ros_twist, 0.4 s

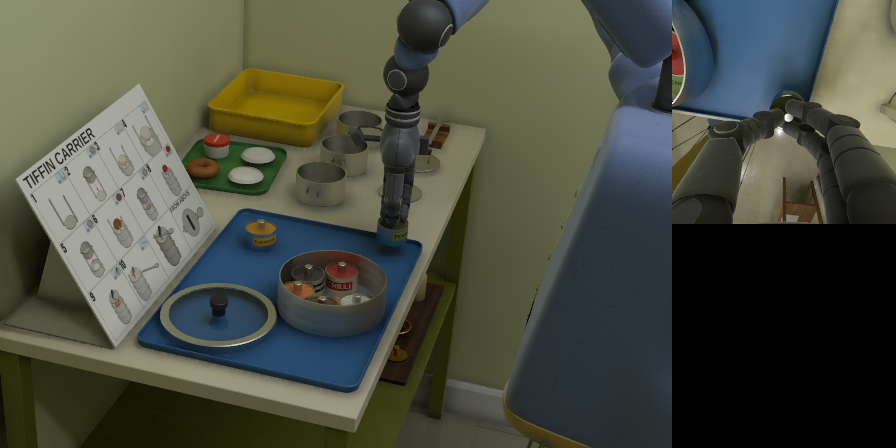R 528 -199 86, -1 0 -100, 36 -93 0, 0, tips 0 -11 177, 15 11 178, -15 9 178. Camera -228 1413 1011, 42 -77 -47, -86 -50 6

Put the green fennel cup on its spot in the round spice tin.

twist: {linear: {x: -0.023, y: 0.083, z: 0.117}, angular: {x: 0.00, y: 0.00, z: 0.37}}
gripper: {position: 0.000}
thumb: {thumb_x: 0.000, thumb_y: 0.000, thumb_z: 0.000}
index: {index_x: 0.000, index_y: 0.000, index_z: 0.000}
middle: {middle_x: 0.000, middle_y: 0.000, middle_z: 0.000}
